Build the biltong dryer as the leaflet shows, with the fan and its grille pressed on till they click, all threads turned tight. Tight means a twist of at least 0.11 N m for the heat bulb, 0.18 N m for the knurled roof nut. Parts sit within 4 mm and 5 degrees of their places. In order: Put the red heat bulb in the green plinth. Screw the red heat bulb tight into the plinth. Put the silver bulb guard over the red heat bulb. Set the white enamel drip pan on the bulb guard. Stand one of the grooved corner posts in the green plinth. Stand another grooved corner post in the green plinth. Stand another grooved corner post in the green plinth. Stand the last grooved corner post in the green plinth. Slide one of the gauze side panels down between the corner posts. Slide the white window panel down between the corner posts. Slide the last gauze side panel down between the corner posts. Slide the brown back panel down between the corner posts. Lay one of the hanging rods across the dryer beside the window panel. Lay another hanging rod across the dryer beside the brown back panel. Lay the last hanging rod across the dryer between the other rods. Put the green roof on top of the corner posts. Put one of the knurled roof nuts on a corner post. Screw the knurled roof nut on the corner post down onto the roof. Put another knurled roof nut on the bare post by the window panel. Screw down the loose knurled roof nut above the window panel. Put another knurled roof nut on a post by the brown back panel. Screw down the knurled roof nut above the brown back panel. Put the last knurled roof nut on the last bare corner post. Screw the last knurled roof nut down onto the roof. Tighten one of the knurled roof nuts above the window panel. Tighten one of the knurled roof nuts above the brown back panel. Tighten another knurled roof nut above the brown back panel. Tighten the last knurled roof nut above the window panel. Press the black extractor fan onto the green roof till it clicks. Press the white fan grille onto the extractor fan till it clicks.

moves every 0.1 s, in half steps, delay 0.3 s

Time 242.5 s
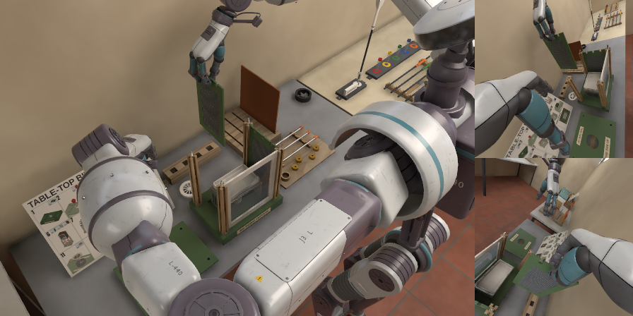C549 R477690497496600502424499435000t522547653i530567654m506567655e603625554 L440703413500600500494500400119t522514652i530370654m506370654e492636292

R501444401e479440461
R505450400499500502500e478444459
R505446402e481440456
R506448406
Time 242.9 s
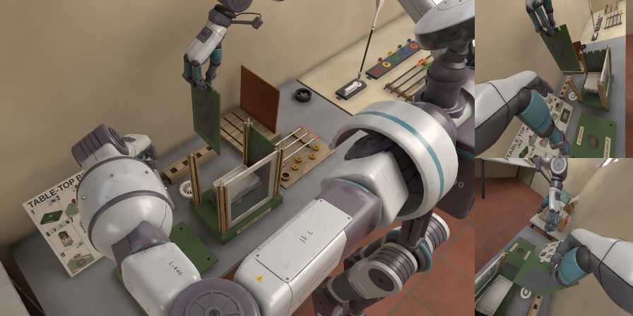C549 R476679477495600502424498435000t522547653i530567654m506567655e597613547 L440703413500600500494500400119t522514652i530370654m506370654e492636291

R505456410499500502500
R501462424
R504474439
R502496461500502500500e490476475
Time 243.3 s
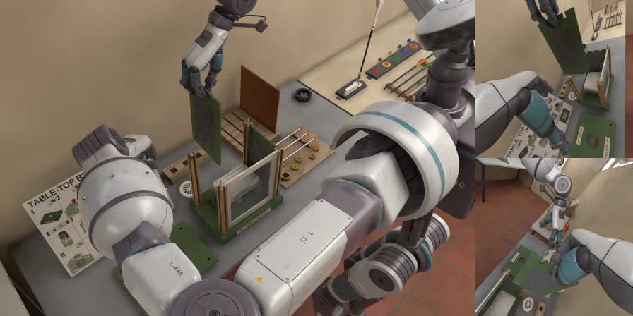C549 R477670457495600502424497435000t522547653i530567654m506567655e592601538 L440703413500600500494500400119t522514652i530370654m506370654e492636292

R502508476e492482481
R501518488e496494493
R501526496e494506500
R500518500
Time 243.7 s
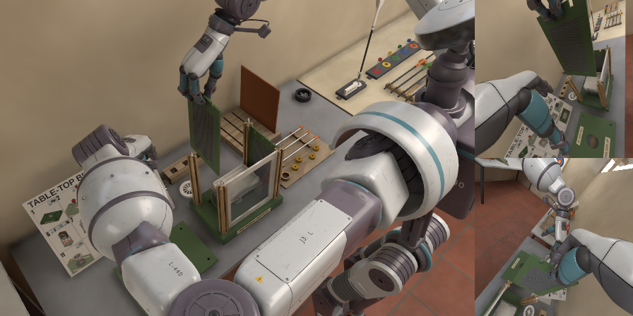C549 R478666446494600503423497436000t522547653i530567654m506567655e589594531 L440703413500600500494500400119t522514652i530370654m506370654e492636292

R500512500
hold
hold
hold
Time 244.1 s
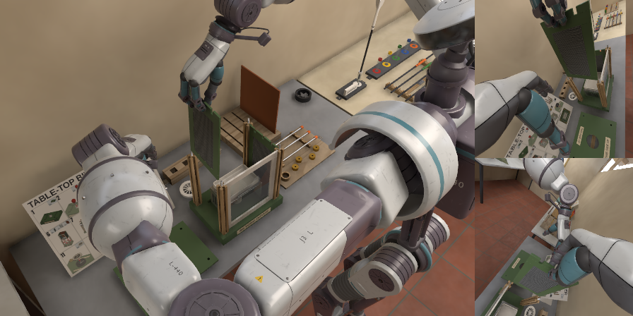C549 R478670445494600503423497436000t522547653i530567654m506567655e588594530 L440703413500600500494500400119t522514652i530370654m506370654e492636291

hold
hold
R501502504500498500500
R501504504
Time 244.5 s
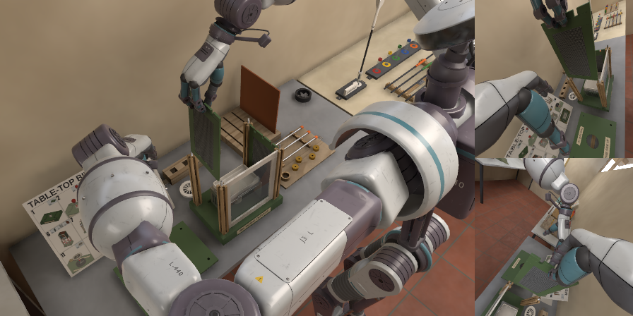C549 R478670444494600503423497436000t522547653i530567654m506567655e588594530 L440703413500600500494500400119t522514652i530370654m506370654e492636291

R500506506500498500500
R500510506500498500500
R500514506
R503518505500498500500
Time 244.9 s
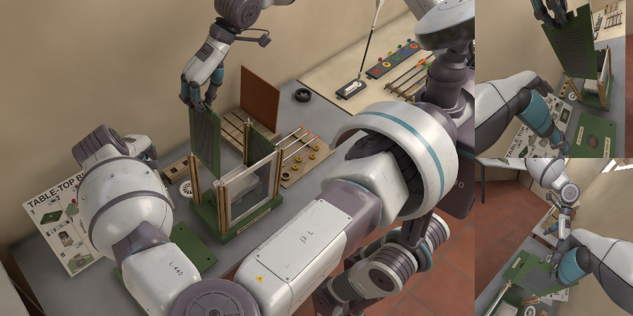C549 R478671445493600503424497435000t522547653i530567654m506567655e588595531 L440703413500600500494500400119t522514652i530370654m506370654e492636291

R501518502
R501518502
R500512500
R500508500
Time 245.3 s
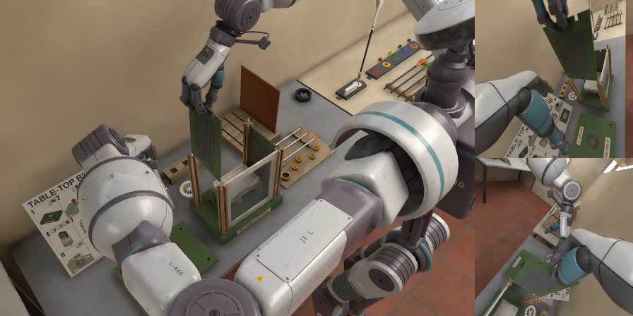C549 R478674446494600502425497434000t522547653i530567654m506567655e588597532 L440703413500600500494500400119t522514652i530370654m506370654e492636291

hold
R500502500
hold
hold
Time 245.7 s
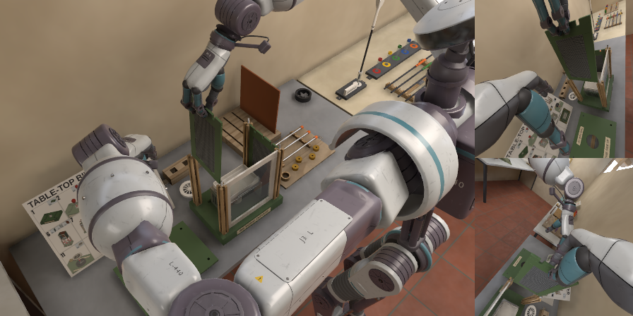C549 R478676446493600503425497434000t522547653i530567654m506567655e587598532 L440703413500600500494500400119t522514652i530370654m506370654e492636291

hold
hold
R499498502
Rt503523491
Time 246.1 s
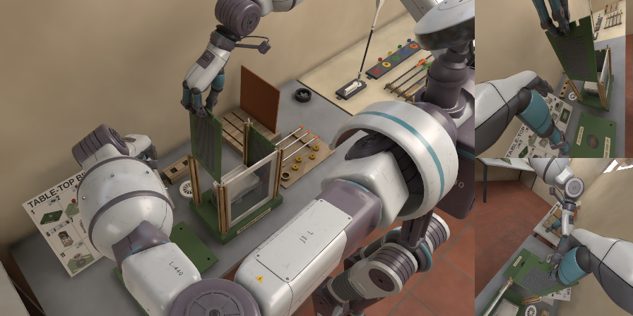C549 R478677446493600503425497434000t522547653i530567654m506567655e587598532 L440703413500600500494500400119t522514652i530370654m506370654e492636291

R498498501
Re501494496
R500502500
R500506500
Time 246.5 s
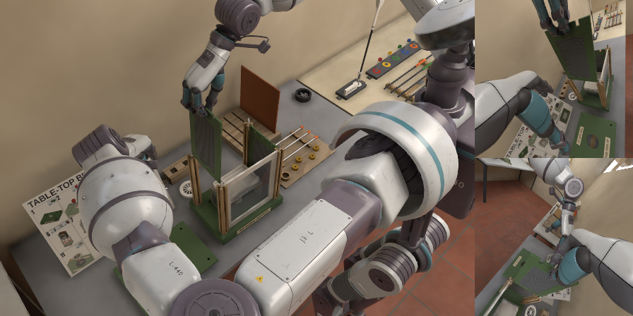C549 R478676447493600502425497434000t522547653i530567654m506567655e587599533 L440703413500600500494500400119t522514652i530370654m506370654e492636291

R500510500
R500508500
R502506499
R503504497
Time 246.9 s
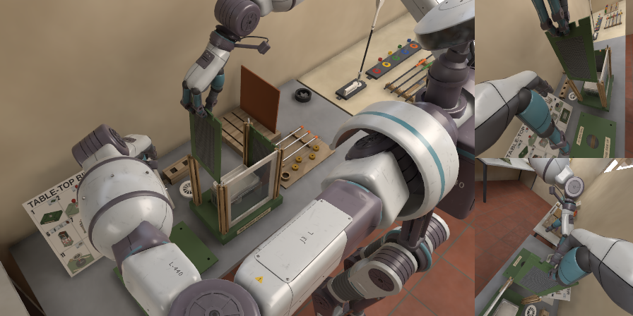C549 R478677447494600503425497434000t522547653i530567654m506567655e587598532 L440703413500600500494500400119t522514652i530370654m506370654e492636291

R503502495
R503502495
R503504497
R502506501
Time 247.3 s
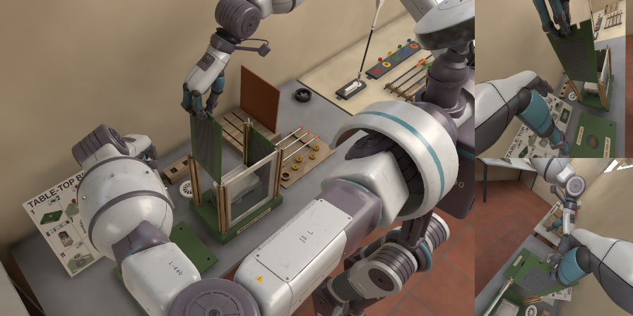C549 R478678446493600502425497434000t522547653i530567654m506567655e587598532 L440703413500600500494500400119t522514652i530370654m506370654e492636291

R499508502
R499510502
R500512500
R500512500
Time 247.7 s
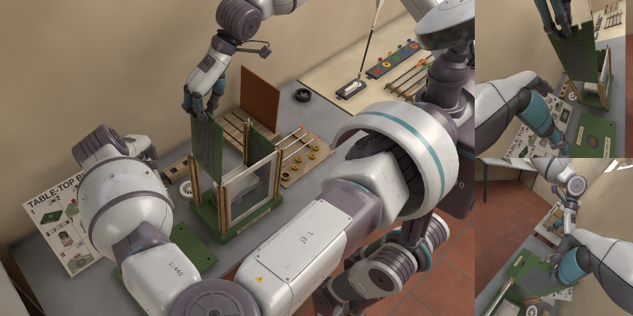C549 R478679446493600503425497434000t522547653i530567654m506567655e587598532 L440703413500600500494500400119t522514652i530370654m506370654e492636291

R498510501
R498508501
hold
hold
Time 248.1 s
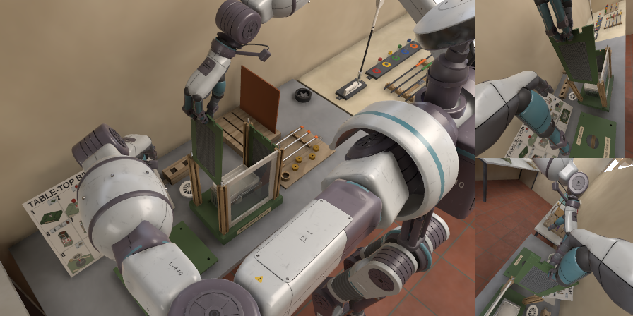C549 R478682446494600503425497434000t522547653i530567654m506567655e586599532 L440703413500600500494500400119t522514652i530370654m506370654e492636291

hold
R496510507498500499500e497510505
R491522512495500497500e493528513
R485540517493500494500e485546517
R483546516493500494500e484548514
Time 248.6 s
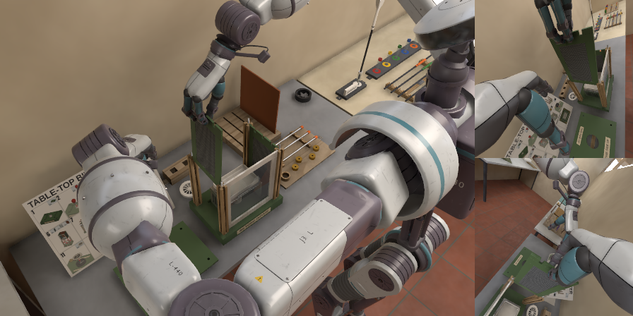C549 R478683446494600503425497434000t522547653i530567654m506567655e586600532 L440703413500600500494500400119t522514652i530370654m506370654e492636291

R489564510e481544510
R496576501e481534503
R499584498e480528499
R501586498e478528496
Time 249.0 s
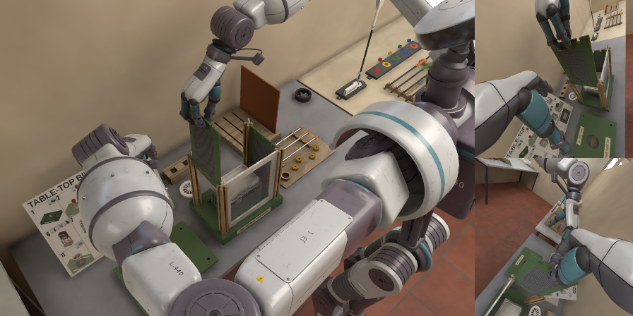C549 R476689449497600499425497434000t522547653i530567654m506567655e583607535 L440703413500600500494500400119t522514652i530370654m506370654e492636291

R501594498e475532493
R499596498e473532491
R498598499e471534490
R500600500e470536490
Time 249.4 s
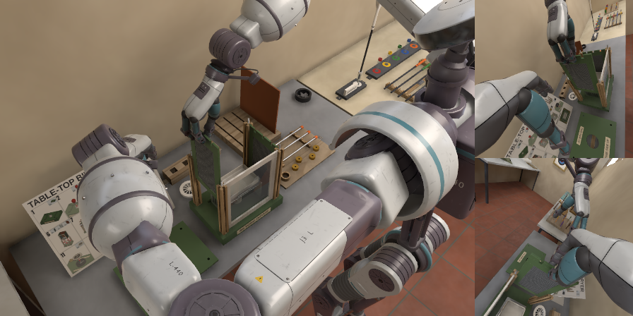C549 R475706449497600498425497434000t522547653i530567654m506567655e579615535 L440703413500600500494500400119t522514652i530370654m506370654e492636292

R501596498e474552497
R501588498e486584513
R501572498e494592521
R500552500e496564514
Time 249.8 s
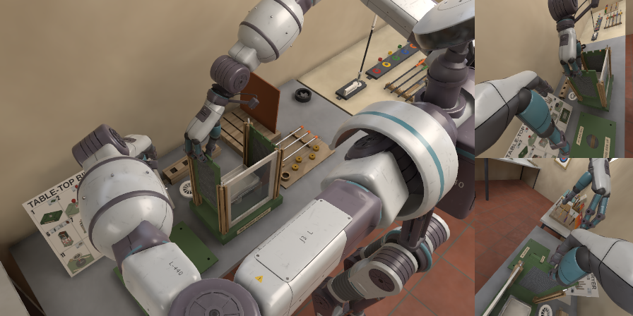C549 R475726449498600498425497434000t522547653i530567654m506567655e573622533 L440703413500600500494500400119t522514652i530370654m506370654e492636292

R499532502e497528503
R500518500e497510497
R501508498e499504498
Re498504499
